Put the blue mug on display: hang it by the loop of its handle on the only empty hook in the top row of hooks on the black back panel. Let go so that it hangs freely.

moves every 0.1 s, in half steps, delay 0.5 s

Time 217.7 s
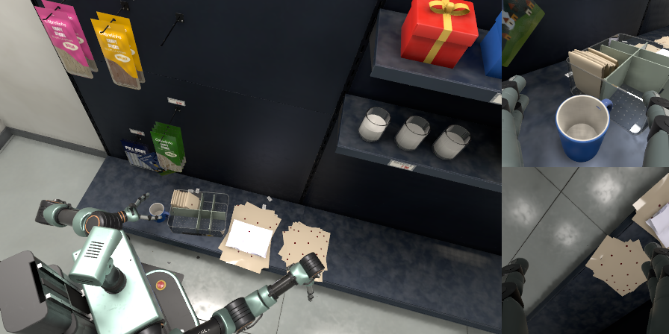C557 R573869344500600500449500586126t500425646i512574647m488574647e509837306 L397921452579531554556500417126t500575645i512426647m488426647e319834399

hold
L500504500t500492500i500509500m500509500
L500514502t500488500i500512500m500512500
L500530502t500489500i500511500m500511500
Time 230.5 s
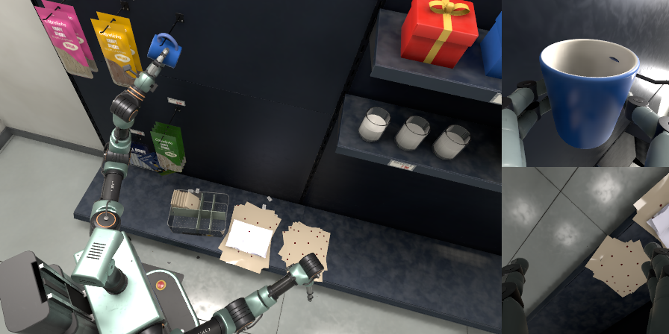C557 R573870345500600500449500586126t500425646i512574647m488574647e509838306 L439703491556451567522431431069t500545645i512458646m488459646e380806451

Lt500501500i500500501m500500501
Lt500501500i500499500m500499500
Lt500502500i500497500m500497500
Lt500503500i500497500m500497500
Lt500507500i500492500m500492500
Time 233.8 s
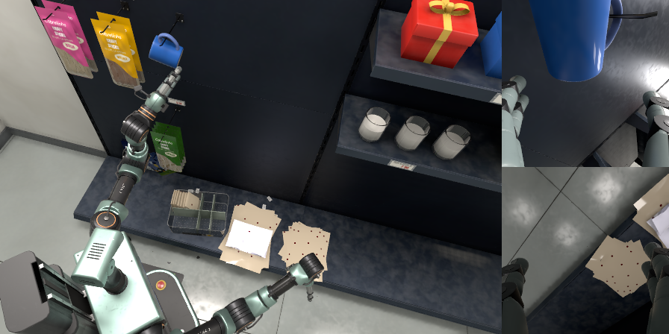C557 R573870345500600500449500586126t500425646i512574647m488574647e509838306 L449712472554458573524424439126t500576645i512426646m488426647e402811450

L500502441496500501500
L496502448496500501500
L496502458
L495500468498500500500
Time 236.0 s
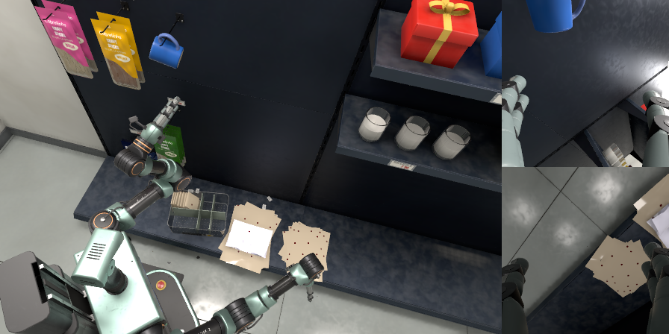C557 R574870344500600500449500586126t500425646i512574647m488574647e509838306 L450715444554464576525421444126t500576645i512426646m488426647e442805430

hold
hold
hold
hold
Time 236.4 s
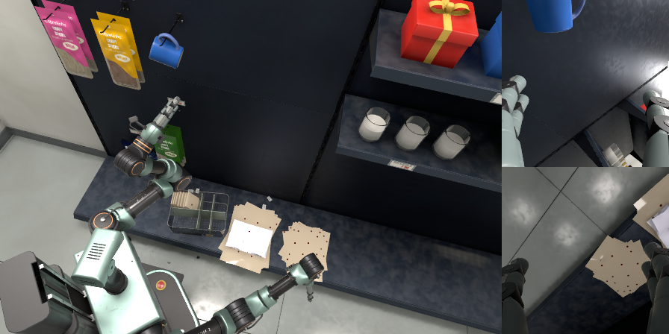C557 R574870344500600500449500586126t500425646i512574647m488574647e509838306 L450715444554464576525421444126t500576645i512426646m488426647e442805430

done
